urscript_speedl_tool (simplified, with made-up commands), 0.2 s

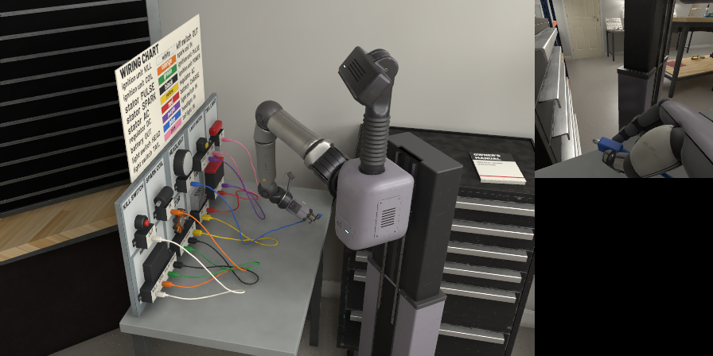R 164 1078 1640, 63 67 39, 53 0 -85, 4, tips 13 26 104, 13 48 105, 6 38 53, -9 36 47. Base. Camera 1122, 0 49 87, 100 1 0

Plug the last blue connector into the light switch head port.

speedl(in_tool([-0.007, -0.015, -0.151, 0.87, 0.19, -0.85]), a=5)
rq_move(254)
set_thumb([0.001, 0.021, -0.008])
set_index([0.000, -0.020, -0.010])
set_middle([0.000, 0.000, 0.000])
set_ring([0.000, 0.000, 0.000])
set_base([0.000, 0.000, 0.00])
